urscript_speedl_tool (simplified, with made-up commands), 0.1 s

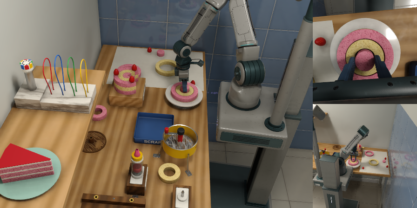R 184 1156 1457, 14 99 -1, -8 0 -100, 42. Base. Camera 2095, 2 66 75, 100 -3 0

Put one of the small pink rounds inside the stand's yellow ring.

speedl(in_tool([-0.002, 0.001, 0.026, 0.00, 0.00, 0.00]), a=5)
rq_move(158)
set_base([0.000, 0.000, 0.00])
